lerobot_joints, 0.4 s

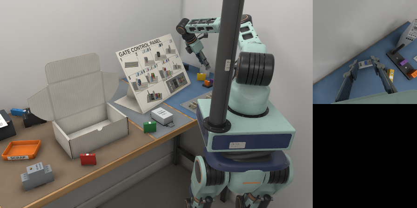R joints -164 -80 -107 63 -102 95 -62, 700 4 70, 17 -52 -84, -95 -30 0, 44. Torso joints 431. Base. Camera -754 353 617, 87 -3 -49, -4 -100 0
{"j1.pos": -163.9, "j2.pos": -79.7, "j3.pos": -107.3, "j4.pos": 63.2, "j5.pos": -102.3, "j6.pos": 94.9, "j7.pos": -62.1, "grip.pos": 32, "t1.pos": 431.1, "forward.pos": 0.0, "left.pos": 0.0, "turn_left.pos": 0.0}

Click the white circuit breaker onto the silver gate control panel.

{"j1.pos": -156.6, "j2.pos": -71.0, "j3.pos": -105.5, "j4.pos": 76.1, "j5.pos": -96.8, "j6.pos": 92.0, "j7.pos": -55.5, "grip.pos": 24, "t1.pos": 430.4, "forward.pos": 0.0, "left.pos": 0.0, "turn_left.pos": 0.0}
